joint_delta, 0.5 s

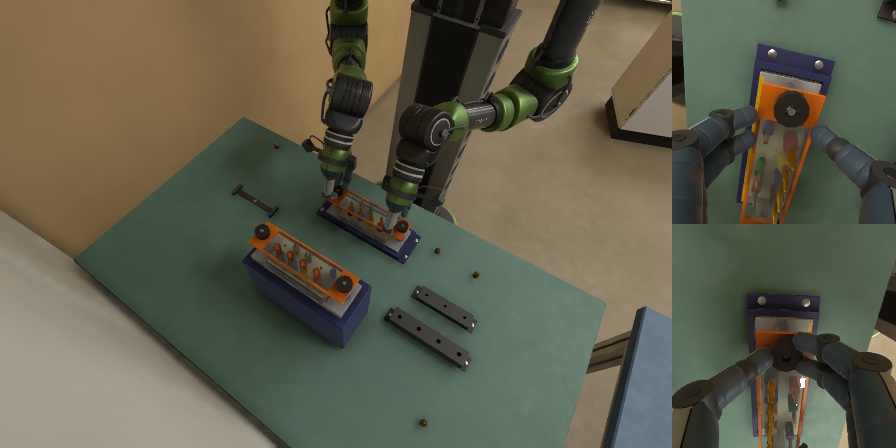R joints -33 -10 119 -16 -74 -155, 400 -43 88, -3 0 -100, -99 -13 3, 16, tips 0 -17 144, 12 16 146, -12 16 146. L joints -25 -16 123 -21 -72 -149, 398 116 82, 0 0 -100, 99 11 0, 44, tips 0 31 145, 12 -30 147, -12 -30 147. Torso joints 731. Base. Camera 825 255 763, -43 -31 -85, -56 83 -2

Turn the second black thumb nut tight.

R500500497500503502485t500521491i500482493m500480491 L550440545528530458501t500499500i500500500m500500500 B500500500
